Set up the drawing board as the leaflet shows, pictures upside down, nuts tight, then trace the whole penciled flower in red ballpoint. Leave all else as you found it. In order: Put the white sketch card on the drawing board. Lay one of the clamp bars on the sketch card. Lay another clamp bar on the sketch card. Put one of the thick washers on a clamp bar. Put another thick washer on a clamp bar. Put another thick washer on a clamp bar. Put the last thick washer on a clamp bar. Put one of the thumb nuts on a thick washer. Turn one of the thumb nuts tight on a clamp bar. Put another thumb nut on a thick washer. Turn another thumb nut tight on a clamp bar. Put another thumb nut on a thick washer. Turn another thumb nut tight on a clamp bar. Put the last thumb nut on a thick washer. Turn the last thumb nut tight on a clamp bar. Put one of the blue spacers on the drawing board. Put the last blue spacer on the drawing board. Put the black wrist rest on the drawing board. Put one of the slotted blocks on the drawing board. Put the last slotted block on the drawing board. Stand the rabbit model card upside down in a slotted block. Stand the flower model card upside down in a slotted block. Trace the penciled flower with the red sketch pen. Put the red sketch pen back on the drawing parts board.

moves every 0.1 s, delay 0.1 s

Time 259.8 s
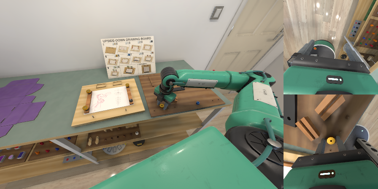C546 R530619340500600501568501427039e622569333 L346615206500600500480500598110e390568124 E477546

R501499499
R501498499
R501489500
R500479500500499500500
R494470500500492500500
R487467501500483500500
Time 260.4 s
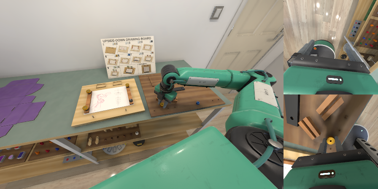C546 R530615340500600501568501427028e622568333 L346615206500600500480500598110e390568124 E477546

R480473503500475500500
R476483503500470500500e475494520
R475491503500468500500
R475495503500467500500
R475498503500467500500
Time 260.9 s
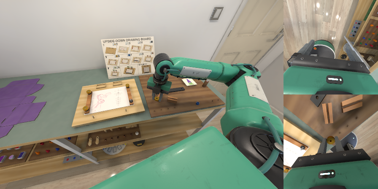C546 R519604342500600500593500465028e610565343 L346616206500600500480500598110e390568124 E477546

R475498503500468500500
R476499503500468500500
R476499503501467500500
R475499503501467501500e473500512
R475499503500468501500e474498511 Le499504501
